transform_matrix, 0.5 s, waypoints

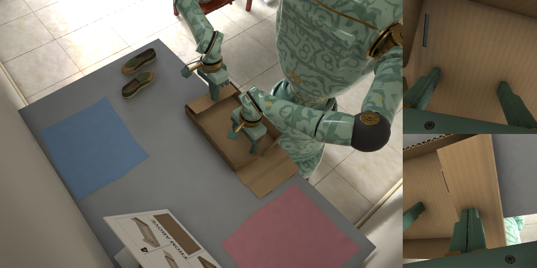R 488 -74 73, 0 21 -98, -4 -98 -21, 0. L 492 94 15, 1 0 -100, -2 -100 0, 80. Base. Camera 941 429 926, -33 -41 -85, -80 60 2
right matrix: 0.999 -0.035 0.002 0.488 -0.035 -0.977 0.209 -0.074 -0.005 -0.209 -0.978 0.073; gripper: 0.000
left matrix: 1.000 -0.018 0.006 0.492 -0.018 -1.000 0.000 0.094 0.006 0.000 -1.000 0.015; gripper: 0.080
base: 0.000 0.000 0.000

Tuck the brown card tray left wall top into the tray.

right matrix: 0.999 -0.035 0.002 0.488 -0.035 -0.987 0.155 -0.074 -0.003 -0.155 -0.988 0.071
left matrix: 1.000 -0.020 0.002 0.492 -0.020 -1.000 0.000 0.094 0.002 0.000 -1.000 0.005
